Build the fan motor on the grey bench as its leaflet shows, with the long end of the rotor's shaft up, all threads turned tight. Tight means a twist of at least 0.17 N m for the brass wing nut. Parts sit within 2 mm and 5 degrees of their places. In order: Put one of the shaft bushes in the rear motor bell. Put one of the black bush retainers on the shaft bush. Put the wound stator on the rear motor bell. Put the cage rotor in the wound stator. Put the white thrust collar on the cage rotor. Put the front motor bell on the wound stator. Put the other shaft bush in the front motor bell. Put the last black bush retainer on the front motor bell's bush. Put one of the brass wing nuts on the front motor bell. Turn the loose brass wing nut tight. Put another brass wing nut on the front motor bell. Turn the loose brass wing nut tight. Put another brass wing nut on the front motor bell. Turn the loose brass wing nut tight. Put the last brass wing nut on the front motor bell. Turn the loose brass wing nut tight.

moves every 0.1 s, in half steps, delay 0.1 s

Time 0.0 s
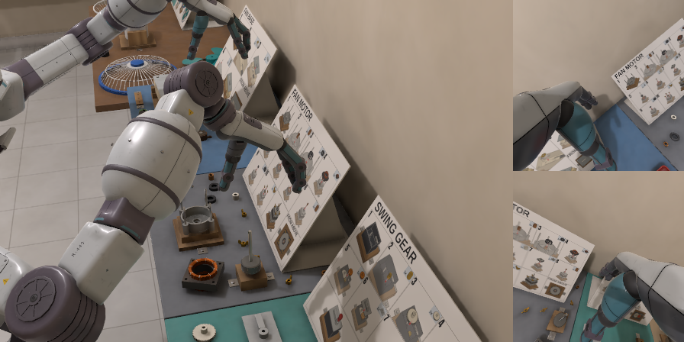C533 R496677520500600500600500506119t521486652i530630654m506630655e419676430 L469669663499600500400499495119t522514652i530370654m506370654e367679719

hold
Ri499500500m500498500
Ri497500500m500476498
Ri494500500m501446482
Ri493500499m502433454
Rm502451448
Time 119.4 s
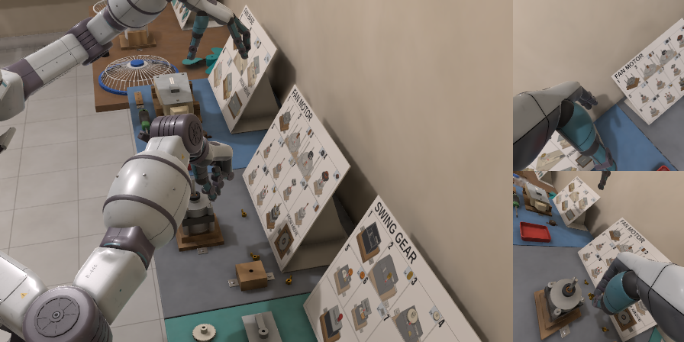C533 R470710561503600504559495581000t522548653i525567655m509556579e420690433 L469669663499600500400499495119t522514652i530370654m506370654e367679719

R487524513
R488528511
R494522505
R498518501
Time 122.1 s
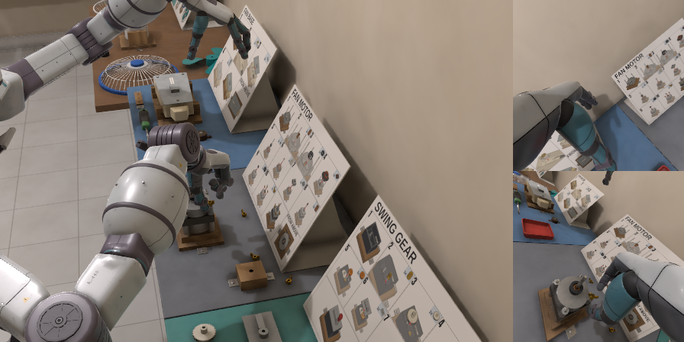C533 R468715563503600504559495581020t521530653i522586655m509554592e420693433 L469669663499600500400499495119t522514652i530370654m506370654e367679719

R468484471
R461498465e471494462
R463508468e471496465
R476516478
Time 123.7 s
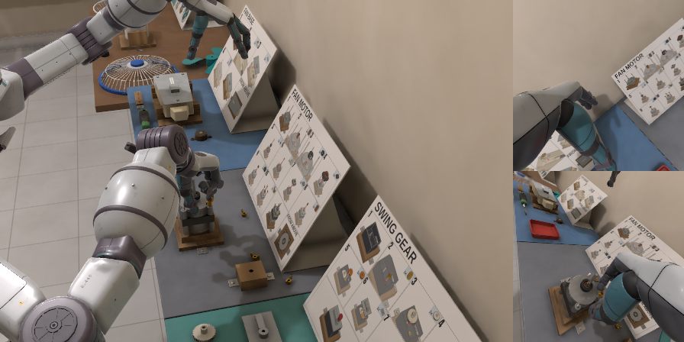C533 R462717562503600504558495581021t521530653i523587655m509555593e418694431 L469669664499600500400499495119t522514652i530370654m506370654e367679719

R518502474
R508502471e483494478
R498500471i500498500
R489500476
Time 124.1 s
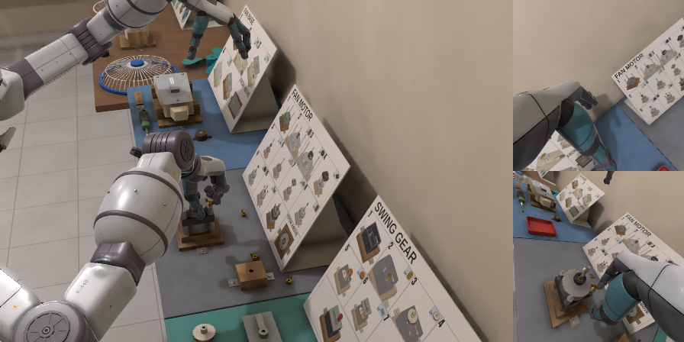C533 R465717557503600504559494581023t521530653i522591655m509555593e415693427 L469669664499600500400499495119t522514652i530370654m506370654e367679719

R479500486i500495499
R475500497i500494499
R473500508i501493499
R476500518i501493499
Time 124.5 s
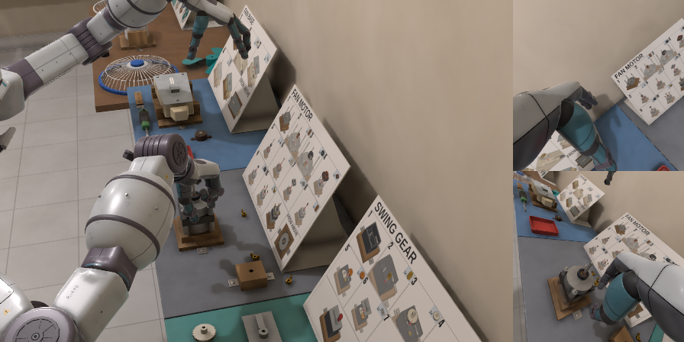C533 R462717555504600504559494580022t521530653i522588655m509555593e413694424 L469669663499600500400499495119t522514652i530370654m506370654e367679719

R477502530
R485500537
R494502535
R508502527i499503500
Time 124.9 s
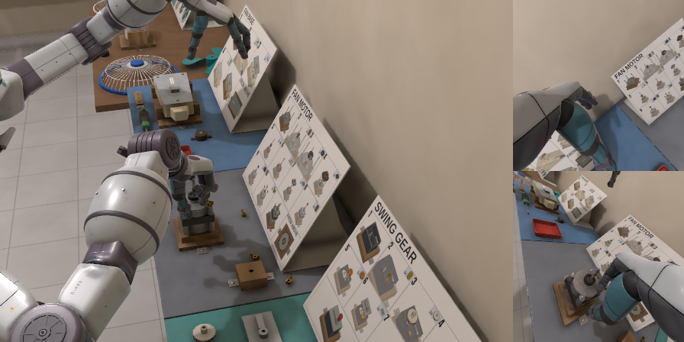C533 R459717561504600504559494581018t521530653i523581654m509555593e417694428 L469669664499600500400499495119t522514652i530370654m506370654e367679719

R519502515i499504501
R525502503i499506501
R526502495i499506501
R523502485i499506501e495494494
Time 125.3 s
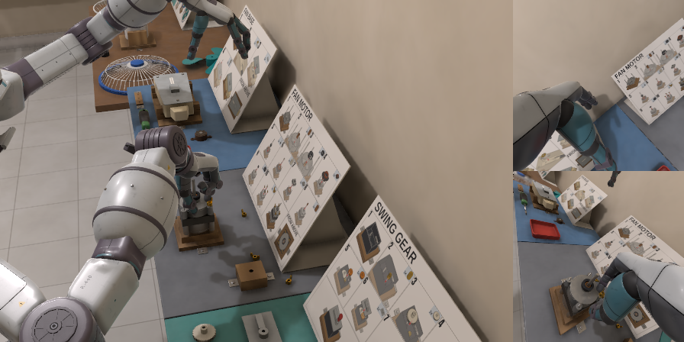C533 R462718562503600504558495581019t521530653i523584654m509555593e418695431 L469669664499600500400499495119t522514652i530370654m506370654e367679719

R523500475i498505501
R514500469
R506500468i499500500
R494500472i500498499
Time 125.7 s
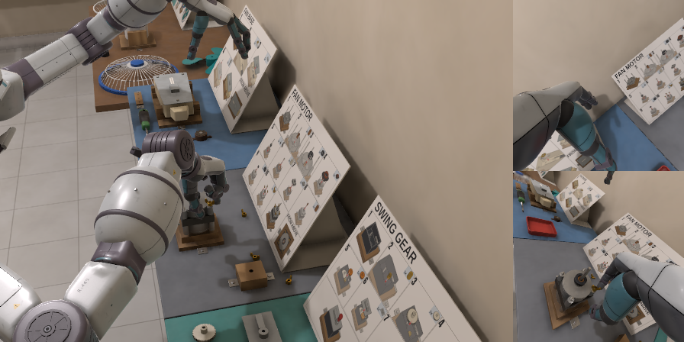C533 R466718557503600504559495581023t521530653i522591656m509555593e416694427 L469669663499600500400499495119t522514652i530370654m506370654e367679719

R484500482i500496499
R477500493i500495499
R475500504i500494499
R475500514i500493499
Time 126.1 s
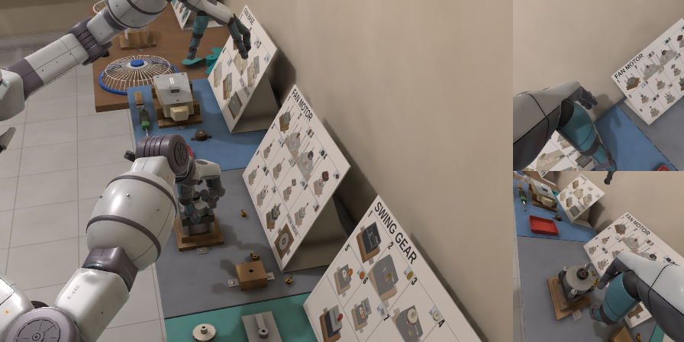C533 R462718555504600504559494580022t521530653i522589655m509555593e413694425 L469669663499600500400499495119t522514652i530370654m506370654e367679719

R474500525
R477500535i500496500
R488500537i500499500
R503502530i499502500e520496523
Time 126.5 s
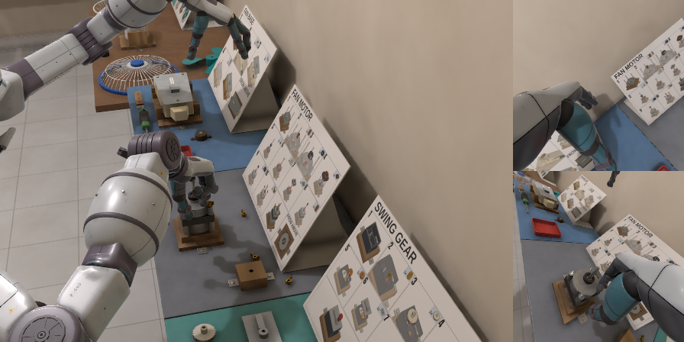C533 R458718560504600504559494580018t521530653i523581654m509555593e416694428 L469669663499600500400499495119t522514652i530370654m506370654e367679719

R514502522i499504500
R518500511i499506501
Ri499506501
Ri499506501
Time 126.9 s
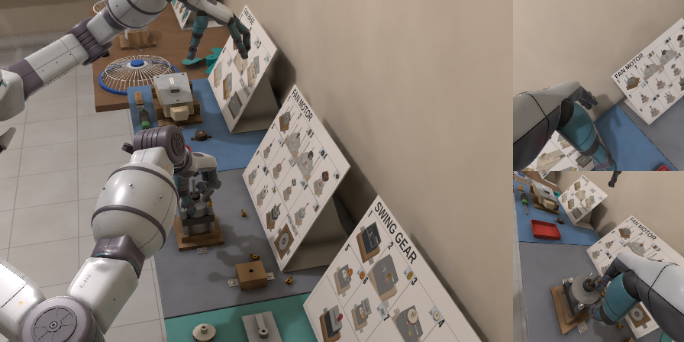C533 R461718563503600504559495581019t521530653i523584654m509555593e419694431 L469669663499600500400499495119t522514652i530370654m506370654e367679719

Ri499505501
Ri499505501
hold
R512502496
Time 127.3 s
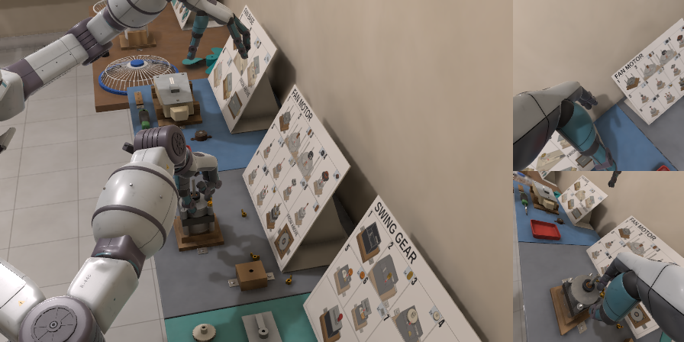C533 R461718563503600504559495581021t521530653i522587655m509555593e418694431 L469669663499600500400499495119t522514652i530370654m506370654e367679719

R521502491
R525500483i499502500
R522500476
R513500470i499500500
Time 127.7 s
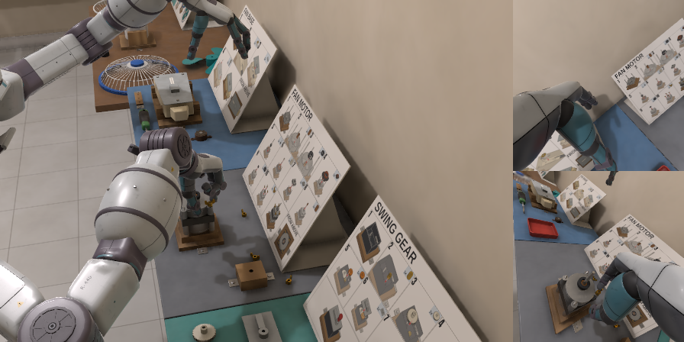C533 R464718561503600504558495581022t521530653i522589655m509555593e418694430 L469669664499600500400499495119t522514652i530370654m506370654e367679719

R504500469
R493500475i500497499
R485500481i500495499
R477500493
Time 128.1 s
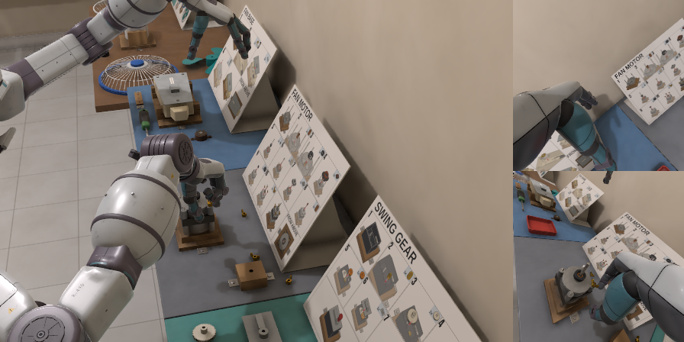C533 R464718555504600504559494581023t521530653i522590655m509555593e414694425 L469669663499600500400499495119t522514652i530370654m506370654e367679719

R474500502i500494499
R474500515i500494499
R475500524i500495499e510494510
R477500535
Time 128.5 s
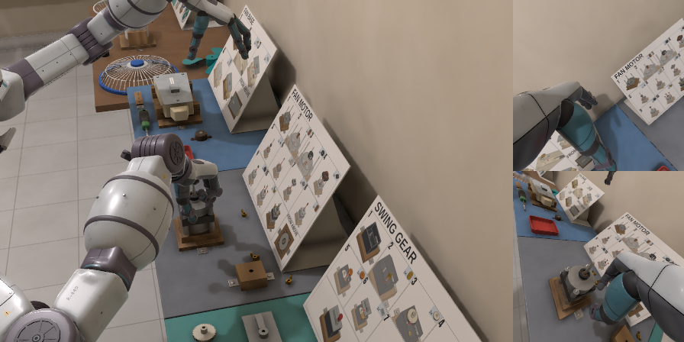C533 R460718556504600504560494580020t521530653i523584654m509555593e414694425 L470669663499600500400499495119t522514652i530370654m506370654e368679719

R489500536
R503502530
R514502522i499503501
R523502510i499505501
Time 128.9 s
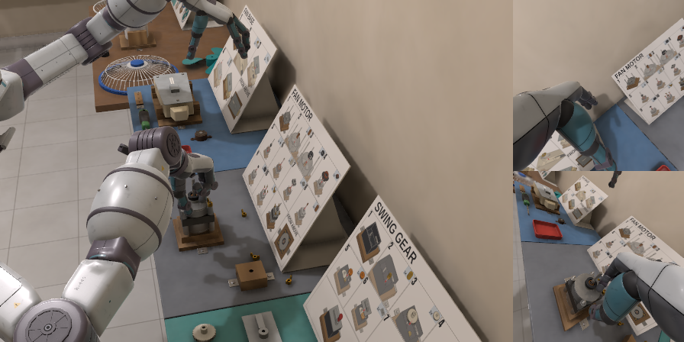C533 R460718562503600504559495581018t521530653i523581654m509555593e418694430 L469669664499600500400499495119t522514652i530370654m506370654e367679719

R526500501
R524500489i498506501
R523500480i498506501
R518502474
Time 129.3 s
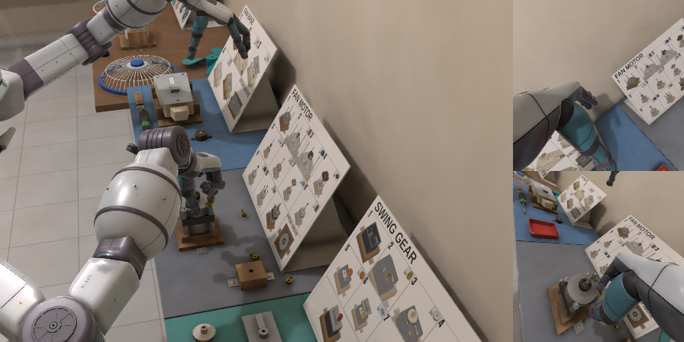C533 R464718561503600504558495581021t521530653i522588655m509555593e418694430 L469669664500600500400500495119t522514652i530370654m506370654e367679719

R512502473
R503500475
R496500478i500497500
R491500484
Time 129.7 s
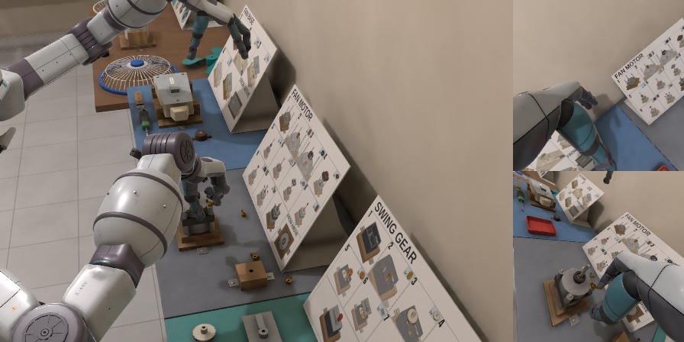C533 R465718557503600504559494581023t521530653i522591655m509555593e416694427 L469669663499600500400499495119t522514652i530370654m506370654e367679719

R487500490i500495499
R484500495i500494499
R482500499i500493499
R481500505e499492498
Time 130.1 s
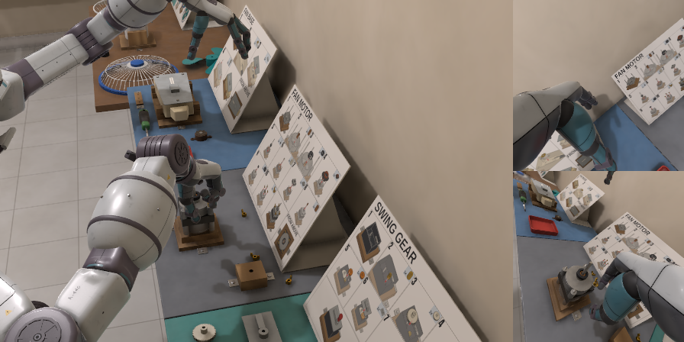C533 R463718555504600504559494581022t521530653i522590655m509555593e414694425 L469669663499600500400499495119t522514652i530370654m506370654e367679719

R478500511i500494499
R480500520i500495499
R479500526
R489500526
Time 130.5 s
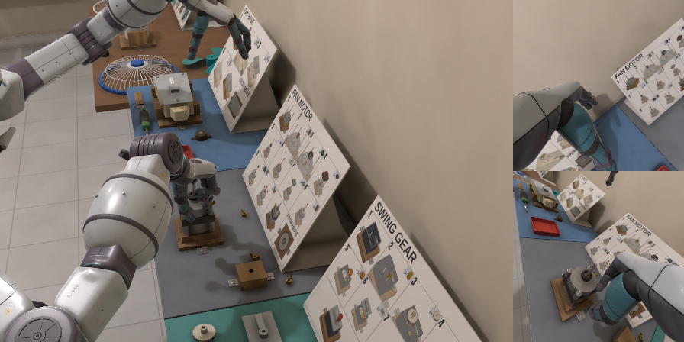C533 R459718557504600504559494580018t521530653i523581654m509555593e415694426 L469669663499600500400499495119t522514652i530370654m506370654e367679719

R497500522i499502500
R503502520i499504500
R508502517i499506501
R511502512i498507501
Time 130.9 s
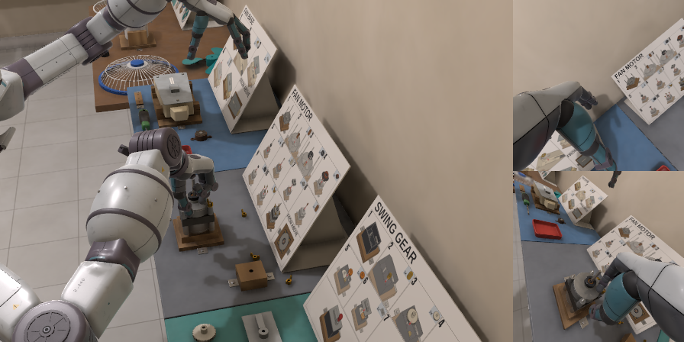C533 R459718561503600504559495581018t521530653i523580653m509555593e417694429 L469669663499600500400499495119t522514652i530370654m506370654e367679719

R512500506i498508501
R514500502i498508501
R516500501i498509501
R518500497i498509501
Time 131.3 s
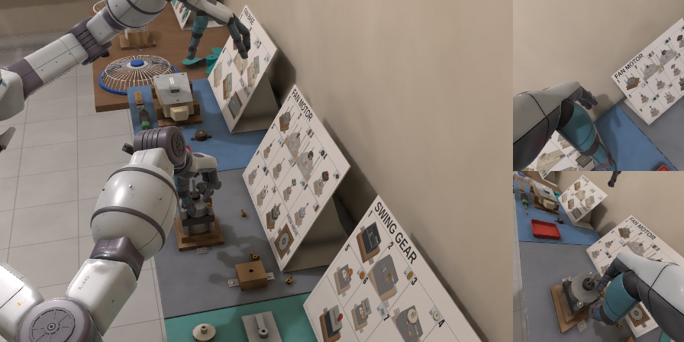C533 R461718562503600504558495581019t521530653i523583654m509555593e418694430 L469669663500600500400500495119t522514652i530370654m506370654e367679719

R520500493
R519502488i498509501
R518502484i497509501
R515502481i497509501
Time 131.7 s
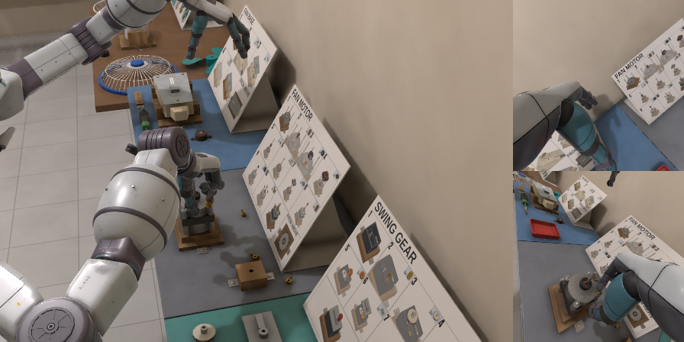C533 R463717561503600505558495582020t521530653i524585654m509555593e418694430 L469669664500600500400500495119t522514652i530370654m506370654e367679719

R517502479i496509501
R517504482i496507501
hold
R513504487i496500500
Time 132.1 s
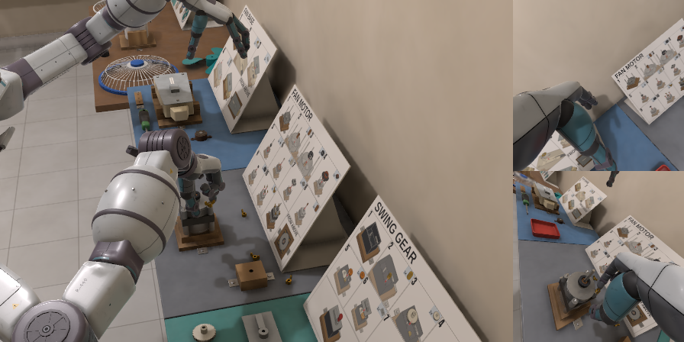C533 R464717560503600505557494582025t521530653i523595656m509555593e417694428 L469669664500600500400500495119t522514652i530370654m506370654e367679719

Ri497497499
Ri498492499
Ri499489499
Ri499488498
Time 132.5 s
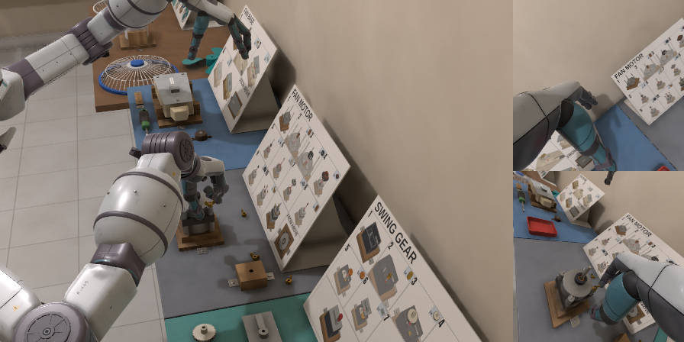C533 R465718558503600505558494581026t521530653i521597656m509555593e416694428 L469669663499600500400499495119t522514652i530370654m506370654e368679719

Ri500487498
Ri500485498
R494494499i500484498
R492482503i501483497
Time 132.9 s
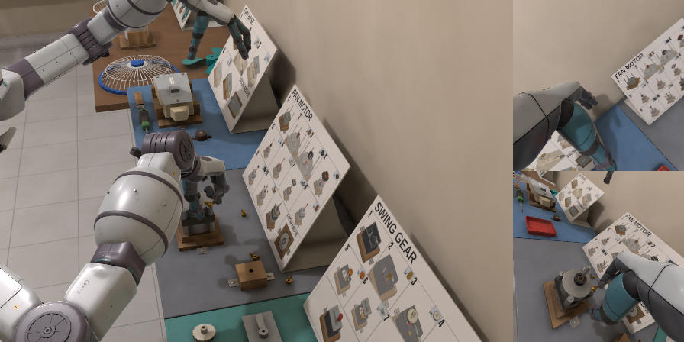C533 R465718559503600504559495581025t521530653i521594656m509555593e417694428 L469669664499600500400499495119t522514652i530370654m506370654e367679719

R492474506i501482497
R492470503i501481497e505480504
R494478499
R499486498i499500500
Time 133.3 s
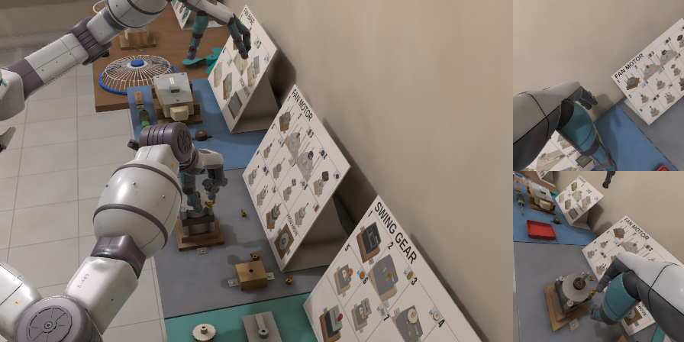C533 R464713559504600504559494581016t521530653i524576653m509555593e417691429 L469669663500600500400499495119t522514652i530370654m506370654e367679719

R500494500i498508501
Ri498510501
Ri499507501
hold
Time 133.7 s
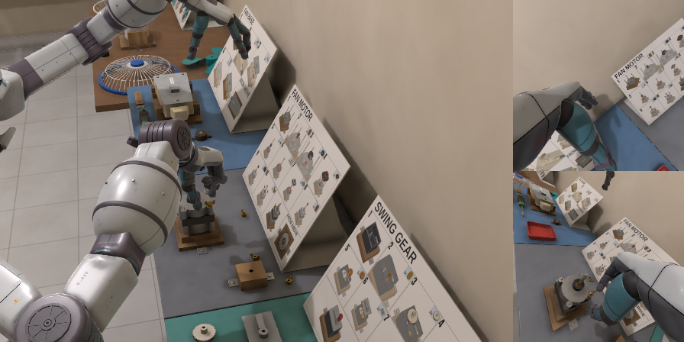C533 R464712559503600504559495581020t521530653i522586654m509555593e418691429 L469669663499600500400499495119t522514652i530370654m506370654e367679719

hold
hold
R495502486
R489506476
R488512471
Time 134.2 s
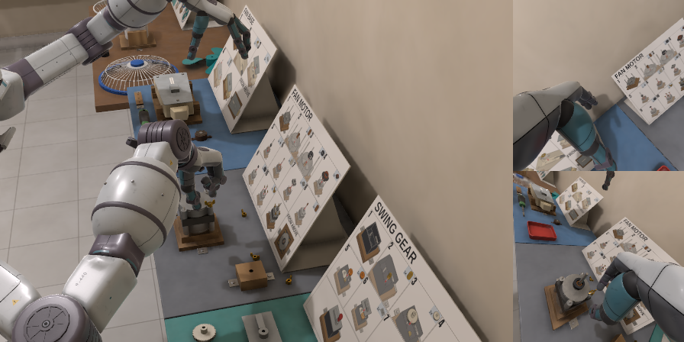C533 R463712557503600504559495581020t521530653i522586655m509555593e416691427 L469669664499600500400499495119t522514652i530370654m506370654e367679719

R491520482
R496526491
R497526500
R494518505
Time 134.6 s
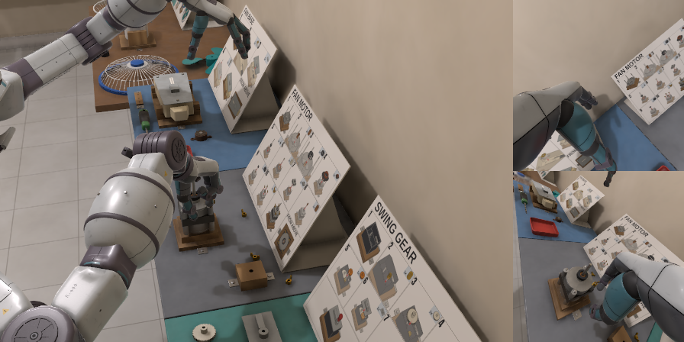C533 R462717555503600504559494581020t521530653i522586655m509555593e413694424 L469669663499600500400499495119t522514652i530370654m506370654e367679719

R488508511
R485500517
R486500518
R487500523
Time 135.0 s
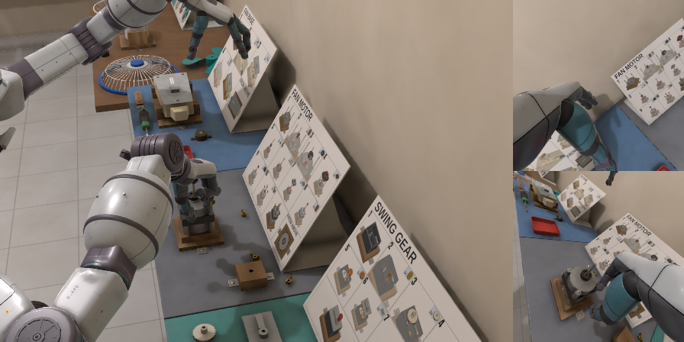C533 R461718556504600504560494580020t521530653i523585654m509555593e414694425 L469669663499600500400499495119t522514652i530370654m506370654e367679719

R485500527
R487500530i500503501e515496516
R489500531i499505501
R490500533i499508501
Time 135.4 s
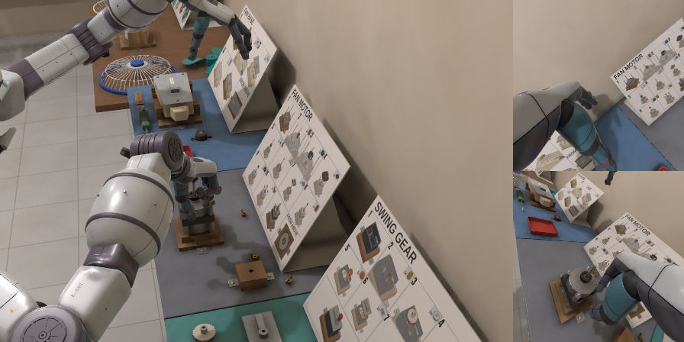C533 R461718558504600504561494579017t521530653i523579654m509555593e416693427 L470669662499600500400499495119t522514652i530370654m506370654e368679719

R491500532i499511501
R495500529i498514502
R496500528i498517503
R499500526i497521503
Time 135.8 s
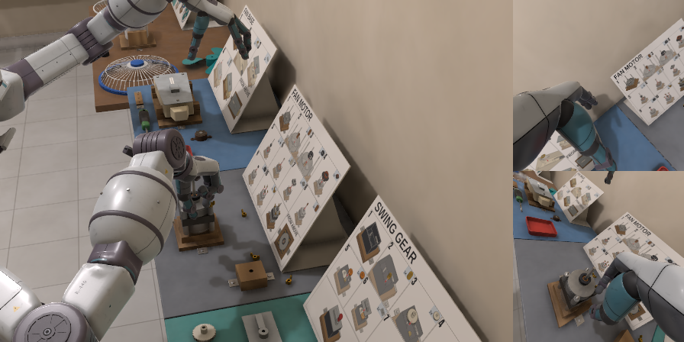C533 R462718559504600504561495579014t521530653i524574652m509555593e417694429 L469669662499600500400499495119t522514652i530370654m506370654e367679719

R503500523i497525504
R505500519i496528504
R508500514i496532504
R510500510i495535504
